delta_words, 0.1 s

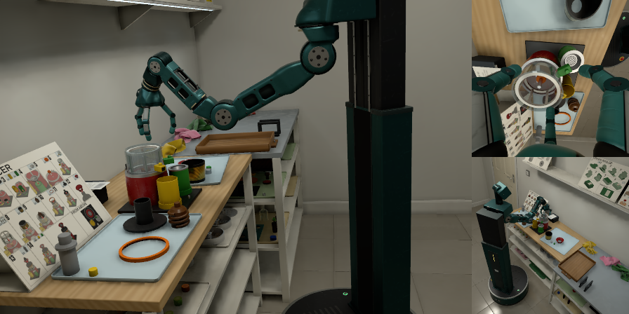R -309 304 1533, -1 100 0, 80 1 -60, 105, tips 0 -61 153, 52 30 152, -53 30 152. Base. Camera 1320, -2 26 96, 100 9 0

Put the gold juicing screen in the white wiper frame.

R right 35 down 9 away 47 tipaway 0 close 4t500501500i497498500m503498500 B500500500
